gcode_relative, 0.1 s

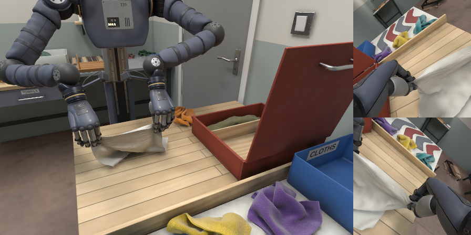R 535 -188 916, -7 8 -99, 99 15 -5, 0, tips 13 40 124, 21 47 125, 4 48 126, -12 47 121, -28 49 109. L 534 15 916, -5 -7 -100, -100 -1 5, 0, tips 14 -44 125, 21 -53 126, 4 -51 125, -12 -47 122, -27 -49 110. Base. Camera 1165 -195 1304, -81 37 -46, 41 91 1

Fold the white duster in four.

T1 G91 G1 X5.6 Y-0.2 Z-5.5 A0.1 B0.1 C-0.5 S0.0
T2 G91 G1 X6.0 Y-0.3 Z-4.9 A0.1 B0.3 C-0.2 S0.0
